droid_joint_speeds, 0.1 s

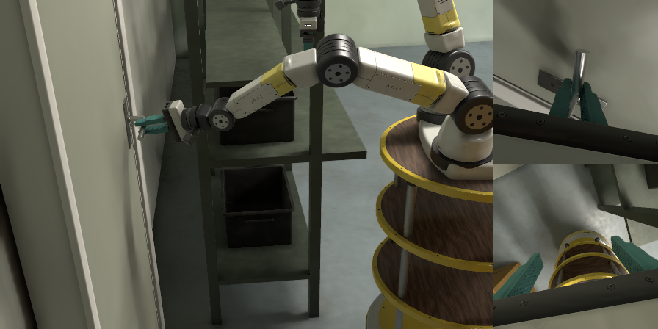R joints -24 14 0 95 -9 75 27, 513 -10 1157, 0 0 -100, 0 -100 0, 110. L joints 8 61 14 67 -16 -22 -89, 993 119 1017, 96 -17 -22, 24 14 96, 16. Camera 513 1712 1728, 10 -88 -46, -100 -9 -4

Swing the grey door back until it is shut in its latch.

[-0.02, 0.00, 0.01, 0.01, 0.00, -0.01, 0.03, 0.00, -0.23, -0.12, -0.37, 0.05, 0.21, 0.11, -0.22, 1.00]
